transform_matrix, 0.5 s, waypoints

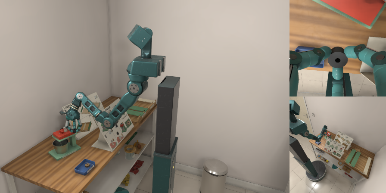R 537 40 1058, 1 0 -100, -46 -89 0, 25, tips 0 -20 152, 18 10 152, -19 11 152. Base. Camera -343 1187 1861, 28 -89 -37, -95 -31 2
matrix: 0.886 -0.464 0.010 0.537 -0.464 -0.886 -0.004 0.040 0.011 -0.001 -1.000 1.058; gripper: 0.025; thumb: 0.000 -0.020 0.152; index: 0.018 0.010 0.152; middle: -0.019 0.011 0.152
base: 0.000 0.000 0.000

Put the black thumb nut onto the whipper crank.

matrix: 0.999 -0.053 0.003 0.596 -0.053 -0.999 0.000 0.024 0.003 0.000 -1.000 1.075; gripper: 0.010; thumb: 0.000 -0.007 0.145; index: -0.001 -0.001 0.141; middle: 0.000 0.000 0.141
